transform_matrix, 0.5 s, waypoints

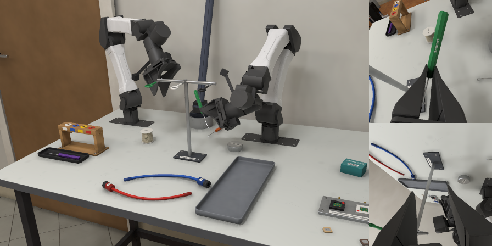R 210 -60 990, 36 51 -78, -93 14 -34, 52. L 199 105 942, 7 -90 -43, -87 16 -47, 11. Camera 1342 629 1357, -83 -44 -34, -45 89 -6
right matrix: 0.066 -0.930 0.363 0.210 -0.851 0.137 0.506 -0.060 -0.521 -0.342 -0.782 0.990; gripper: 0.052
left matrix: -0.494 -0.867 0.068 0.199 -0.406 0.162 -0.899 0.105 0.769 -0.472 -0.432 0.942; gripper: 0.011

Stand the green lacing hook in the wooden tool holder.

right matrix: 0.163 -0.916 0.365 0.174 -0.695 0.156 0.702 0.023 -0.700 -0.368 -0.611 0.982; gripper: 0.055
left matrix: -0.494 -0.867 0.068 0.199 -0.407 0.161 -0.899 0.105 0.768 -0.472 -0.432 0.942; gripper: 0.001
